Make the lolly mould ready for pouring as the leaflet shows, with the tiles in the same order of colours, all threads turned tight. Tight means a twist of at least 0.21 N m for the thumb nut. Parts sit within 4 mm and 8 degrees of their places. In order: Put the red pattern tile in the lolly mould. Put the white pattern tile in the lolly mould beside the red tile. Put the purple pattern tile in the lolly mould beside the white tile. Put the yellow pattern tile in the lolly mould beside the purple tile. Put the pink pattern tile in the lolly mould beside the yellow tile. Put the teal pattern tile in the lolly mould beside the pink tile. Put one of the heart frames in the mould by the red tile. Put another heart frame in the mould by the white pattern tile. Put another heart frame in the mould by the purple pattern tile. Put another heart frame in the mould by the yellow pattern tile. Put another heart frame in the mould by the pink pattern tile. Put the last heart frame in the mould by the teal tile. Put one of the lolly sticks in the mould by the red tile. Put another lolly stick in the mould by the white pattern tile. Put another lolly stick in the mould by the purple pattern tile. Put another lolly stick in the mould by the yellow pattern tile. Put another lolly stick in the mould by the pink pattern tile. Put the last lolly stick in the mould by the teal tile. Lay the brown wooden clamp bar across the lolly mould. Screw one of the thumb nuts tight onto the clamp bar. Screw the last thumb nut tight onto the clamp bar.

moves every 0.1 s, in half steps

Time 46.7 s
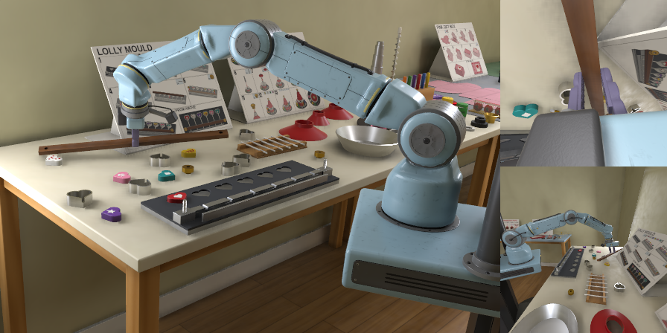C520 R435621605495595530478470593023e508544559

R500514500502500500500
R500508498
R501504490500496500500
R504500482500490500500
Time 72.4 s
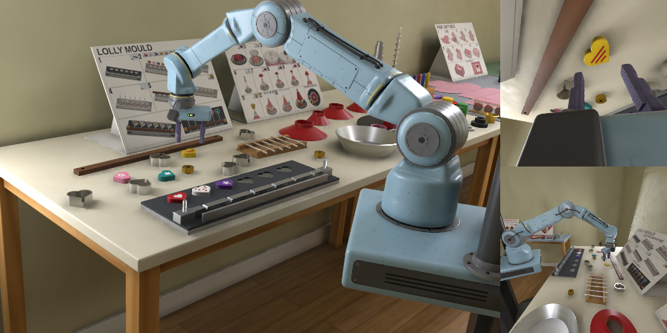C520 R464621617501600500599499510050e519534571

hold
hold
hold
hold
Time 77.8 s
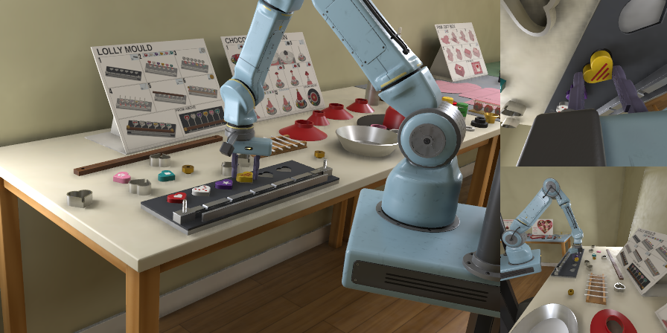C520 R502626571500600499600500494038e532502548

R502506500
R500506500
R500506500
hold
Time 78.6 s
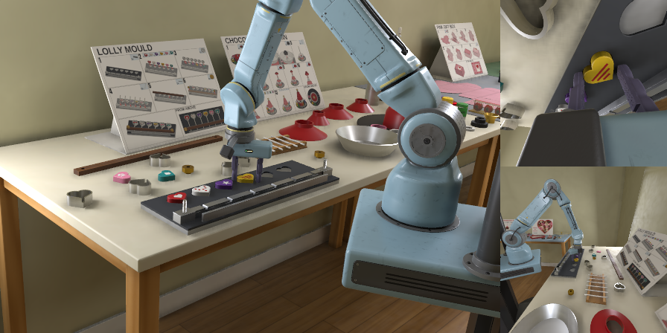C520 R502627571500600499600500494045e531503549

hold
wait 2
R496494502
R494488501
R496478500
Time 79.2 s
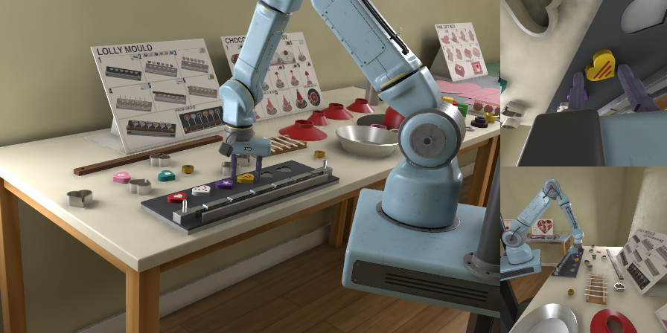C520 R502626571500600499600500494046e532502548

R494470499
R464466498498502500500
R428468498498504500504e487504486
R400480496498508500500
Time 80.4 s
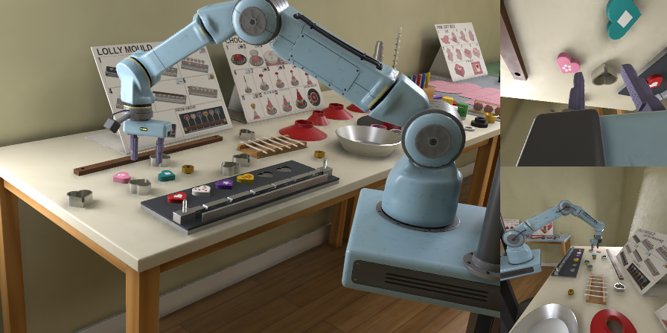C520 R443618568500600492597499476050e509528542

R414518498498506504500
R439522501
R468522502500502502500
R490514501
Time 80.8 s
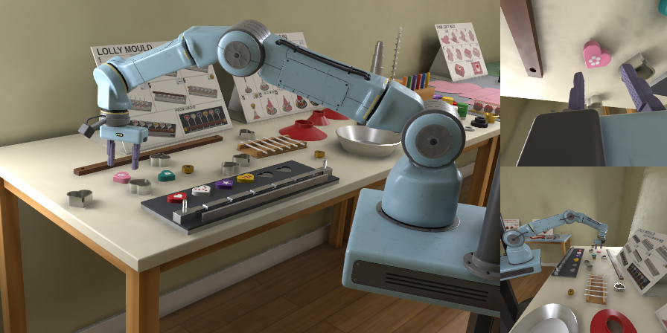C520 R429622567498600491596499473050e502544543

R498506500
hold
hold
hold
R500514502
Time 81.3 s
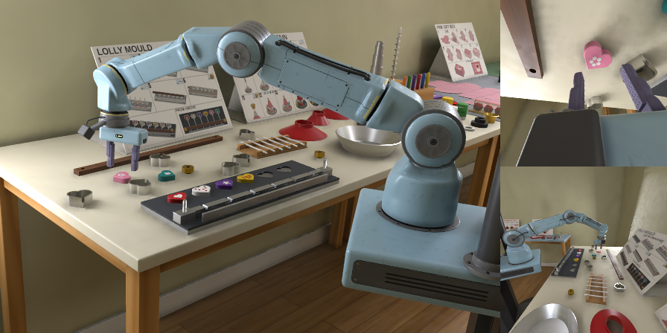C520 R429623567498600492596500473050e502545543

R502528500
R504530500
R504520500
R502512500
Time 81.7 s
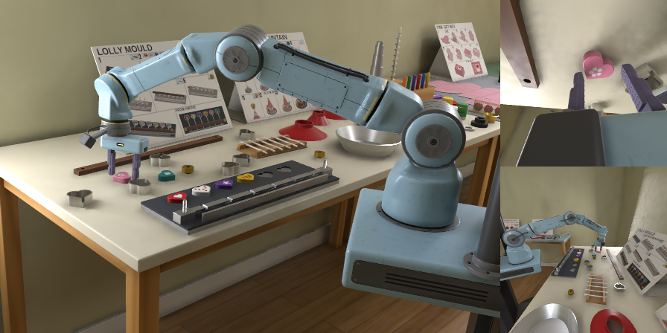C520 R430628567498600491596500473050e501547543

R504508498
hold
hold
hold
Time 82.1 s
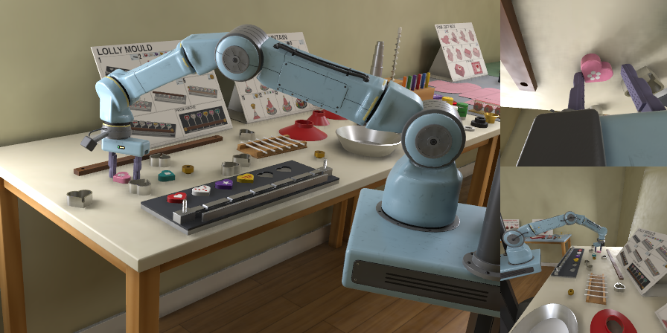C520 R430629567498600491596500473050e501547543

R500500500500500500483
hold
hold
hold
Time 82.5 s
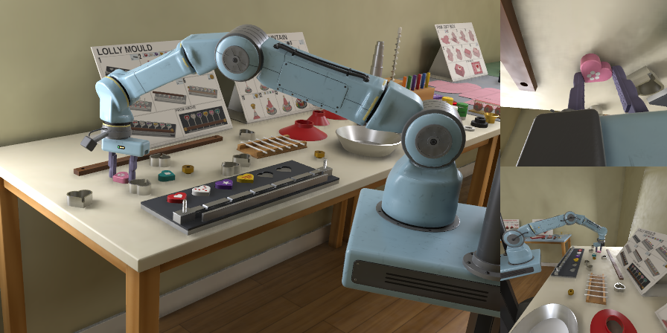C520 R430630567498600491596500473038e501547543

hold
R500500500500500500492
hold
hold
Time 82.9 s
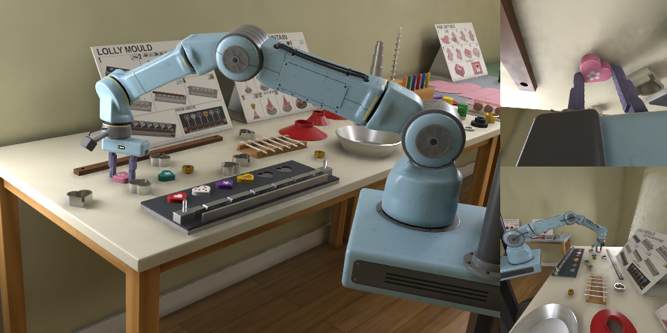C520 R430630567498600491596500473038e501547543

R500482500
R504464500500496500500
R530452503500482500500
R562454507500468500500
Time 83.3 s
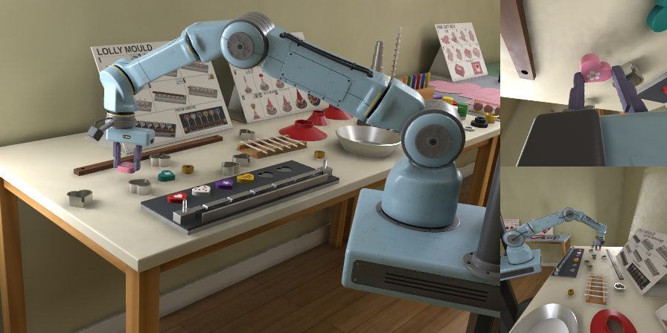C520 R435622568498600491598500482038e504540543

R587464512500454500500
R603480512500442498500
R611492513500434498500
R613496513500430500500
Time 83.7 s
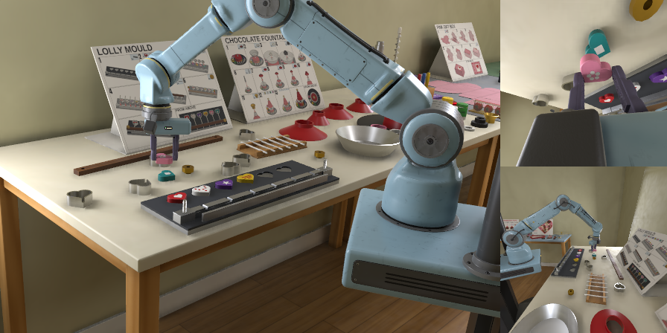C520 R454618571502600492598500521038e515521547

R611498513500428500500e562440536
R611500513500426498500e562448536
R611500513500424498500
R607500515500426498500
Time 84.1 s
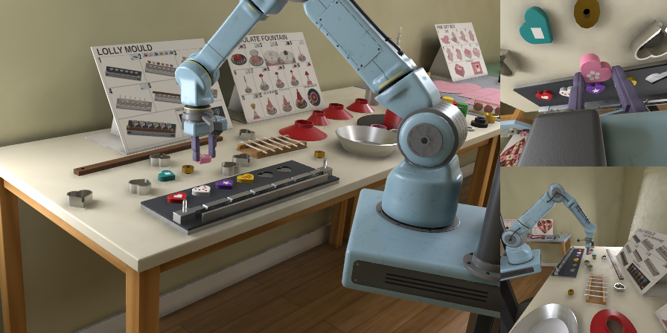C520 R481618574506600494566500575038e529508555

R609500515500426498500
R611500513500428500500
R611502513500434500500
R611506515500438500500
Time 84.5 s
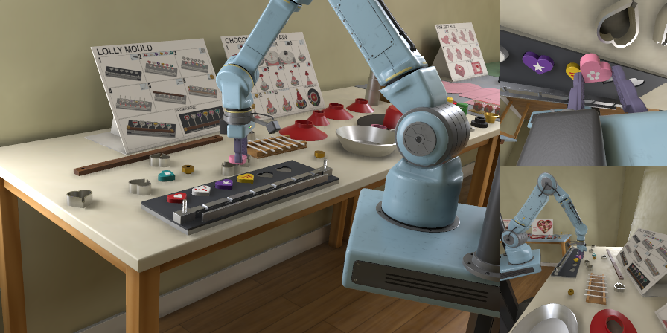C520 R503618577508600498524500597038e542500560

R597512513500450500500
R581518510500464500500
R554520506500480498500
R528520503
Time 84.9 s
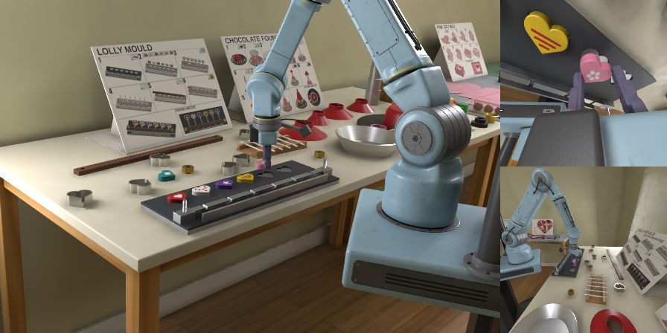C520 R521622580509600500495500600038e549497564

R510514501
R502504500500500500500
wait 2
R500500502
hold
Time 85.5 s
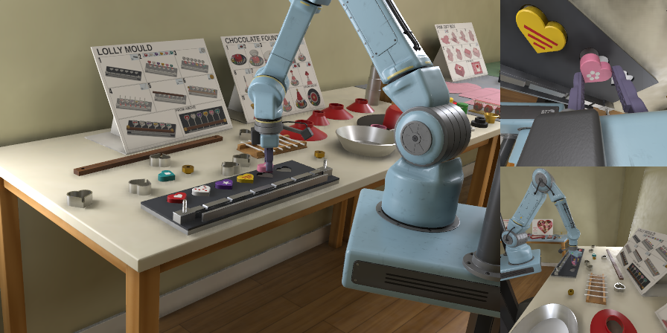C520 R522623580509600500495500600038e549498564

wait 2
R500502500
R500508500
R502510500500498500500
R502510500
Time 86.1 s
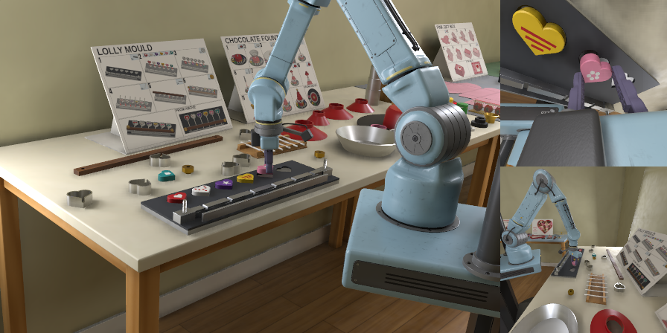C520 R522624580509600500495500600038e548499565

R500508500
R498508500
R500508500
R500508500
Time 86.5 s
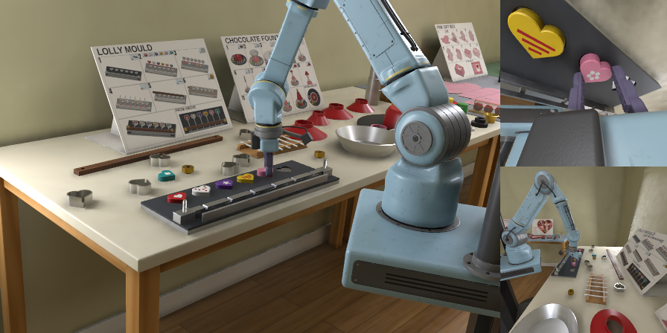C520 R522626580509600500494500600038e547500566

R500508500
hold
R500500500
hold
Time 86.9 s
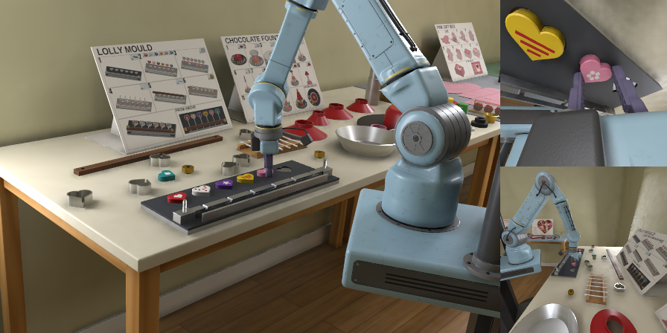C520 R522627580509600501494500600038e546501566

hold
hold
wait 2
R500500502500500500510
R502500502500500500508
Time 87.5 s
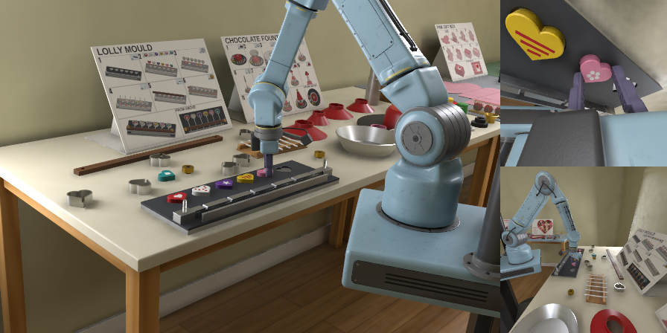C520 R522627580509600500494500600038e546501566

hold
R500500502
hold
hold
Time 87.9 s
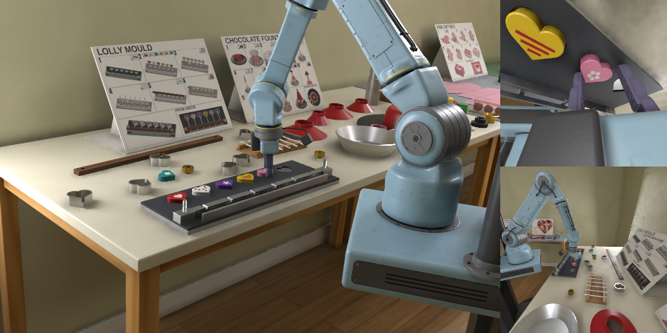C520 R522627580509600500494500600046e546501566

R500496498
R500488496
R500478496
R494470497500502500500
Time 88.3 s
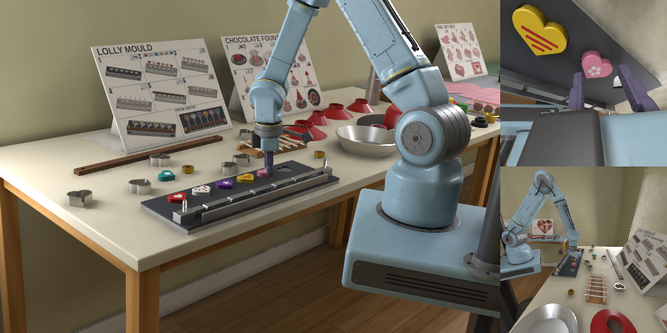C520 R522624580509600500494500600046e548499565

R466466496500514500500
R432470492500528502504
R405482489502542502500
R391490487502552502500
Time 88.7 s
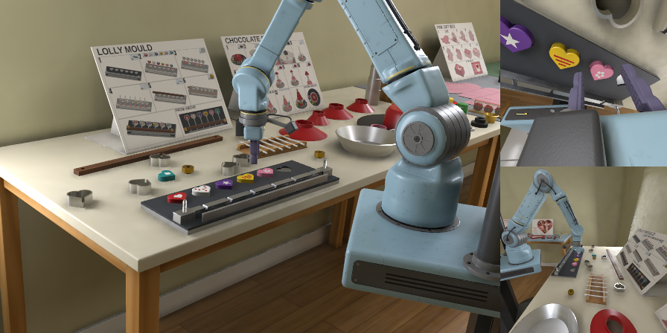C520 R509618578508600499514499599050e545498560

R387496485502558504500
R391498487501560506500
R393500487502560504500
R391502487502560504500
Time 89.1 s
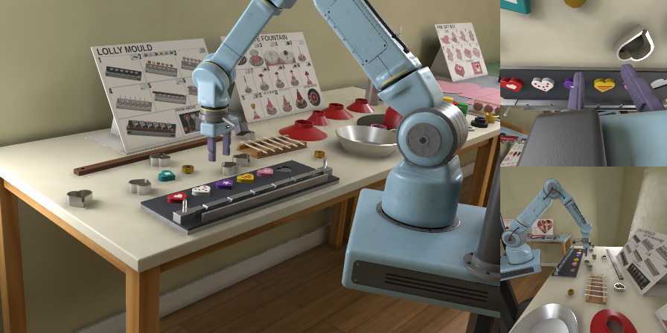C520 R485617575504600498556500583050e532505554

R389504487504558504500
R391508487504552502500
R403514489504542502500
R423520491502530502500
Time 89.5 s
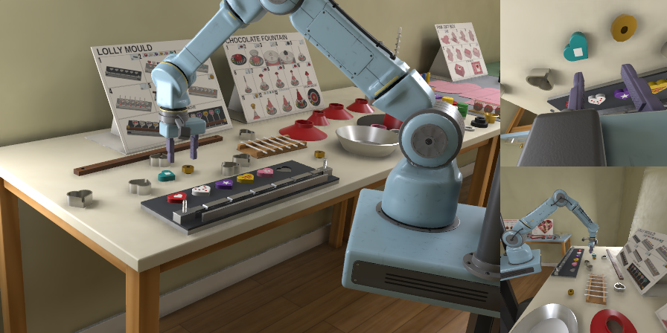C520 R461619571501600499584499555050e519516547

R452522494502518502500
R476520499
R494510501
hold
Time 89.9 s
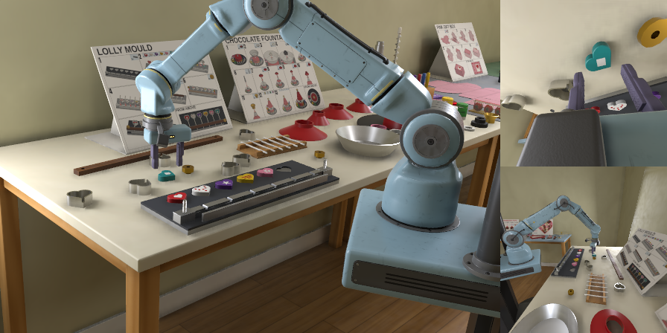C520 R455623571501600500588499548050e514522546

hold
R500500500
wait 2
R500514500
R500528500
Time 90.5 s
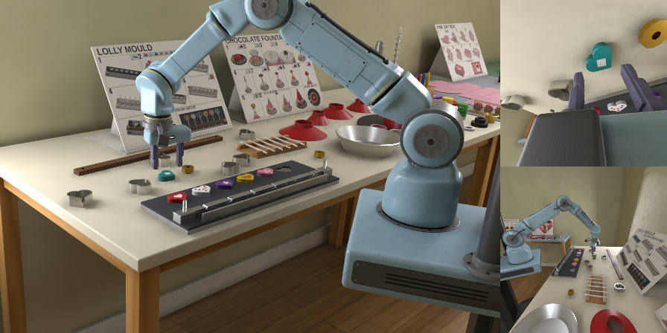C520 R455624571500600500588500548050e514522546

R502530500
R504520500
R504512502
R504508502
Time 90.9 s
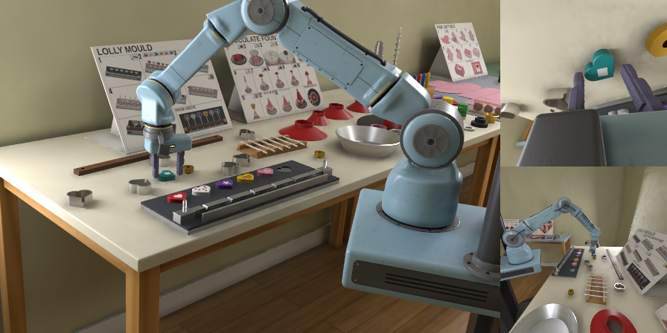C520 R455629571500600500588500548050e512525547

hold
hold
R500502500500500500483
hold
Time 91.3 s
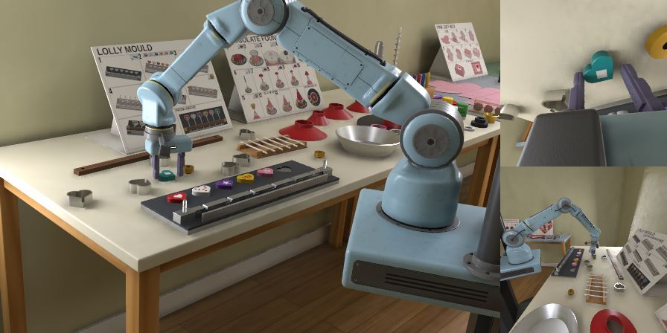C520 R455630571500600500588500548047e512525547

hold
hold
hold
hold
R500500500500500500492
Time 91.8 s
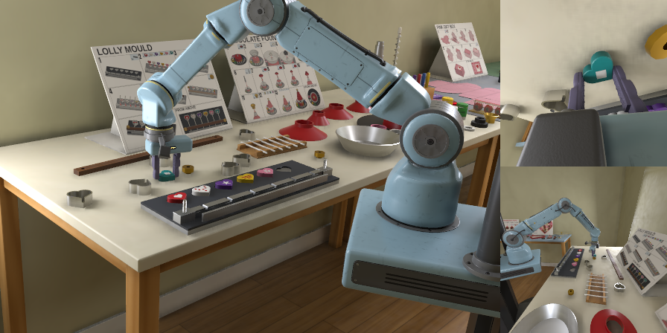C520 R455630571500600500588500548038e512525547

hold
hold
hold
hold
R500482500
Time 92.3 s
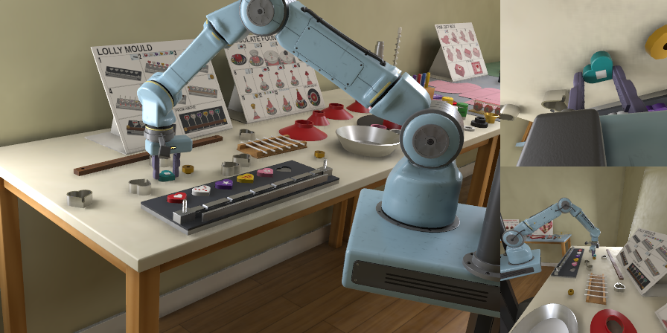C520 R455630571500600500588500548038e512525547

R504464502
R527454509500506500500
R552456518500512500500
R578466525500516500500
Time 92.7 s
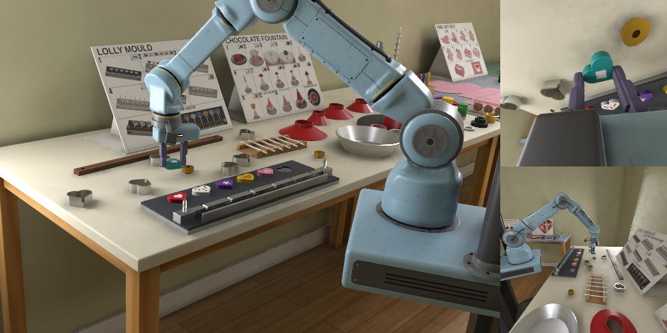C520 R461621573500600500590500544038e518517547

R597480530498520500500
R605490532498524500500
R605496534500526500500
R601500532500526498500
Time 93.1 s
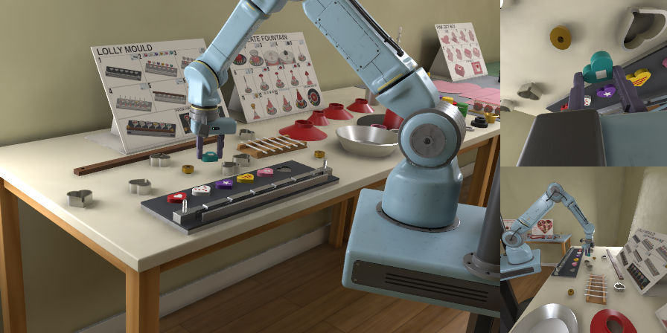C520 R483618580499600500596501528038e529506550

R603500534500526498500
R601500534500526500500e549472526
R601500532500526500500e551476528
R603504532500524498500
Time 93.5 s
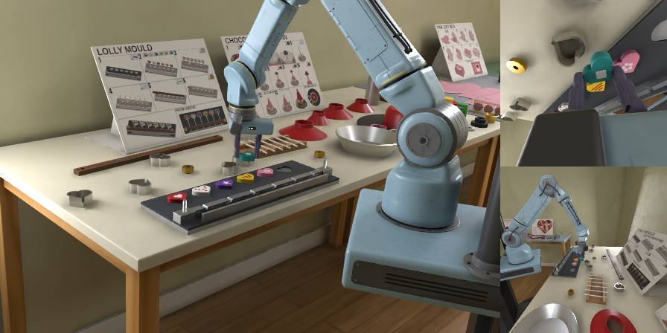C520 R506618588500600500600500508038e539500556

R599508532500522498500
R583514528500516500500
R568518522500512500500
R541520513
